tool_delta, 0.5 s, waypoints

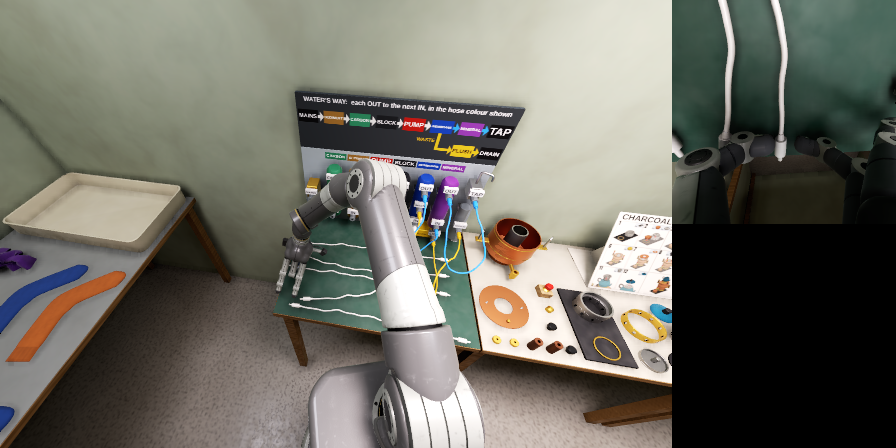R -160 927 596, -19 98 -6, -20 -10 -97, 22, tips 0 -23 156, 30 122 159, 0 23 160, -30 125 157. Base. Head -8 48. Camera 1711, 0 74 67, 100 0 0

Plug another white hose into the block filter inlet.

R501501506498500500505t500496505i500503497m500498500r500500500 B500500500
